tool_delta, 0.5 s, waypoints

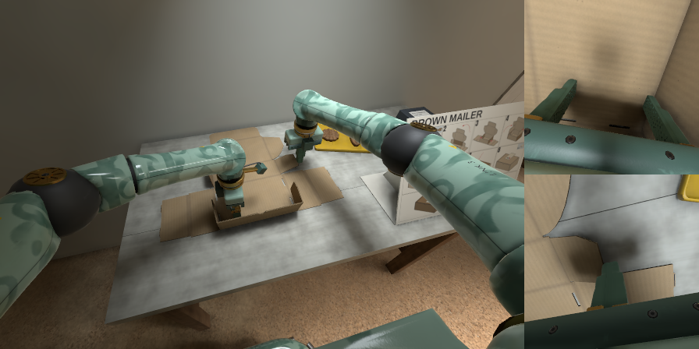R 132 513 528, 1 100 1, 97 -1 26, 0. L -80 538 346, -1 100 0, 20 0 -98, 90. Base. Head -14 49. Camera 553, 0 75 66, 100 0 0

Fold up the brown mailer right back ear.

R500452472526514498500 L501501510500500500501 B500500500
